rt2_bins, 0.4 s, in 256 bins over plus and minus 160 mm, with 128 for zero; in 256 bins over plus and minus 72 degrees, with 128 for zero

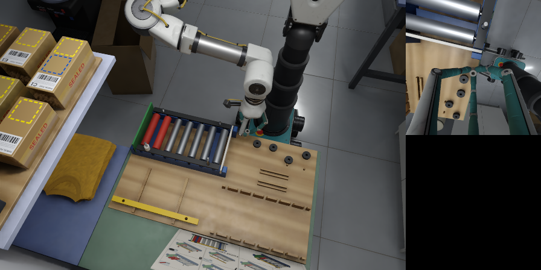R 362 -118 833, 0 0 -100, -95 30 0, 12, tips 0 -12 198, 10 5 198, -11 7 199. Base. Camera 921 -117 1765, -47 -14 -87, -26 96 -2

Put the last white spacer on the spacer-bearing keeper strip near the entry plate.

0 183 99 158 128 128 128 255 128 128 128 128 128 128 128 128 128 128 128 128
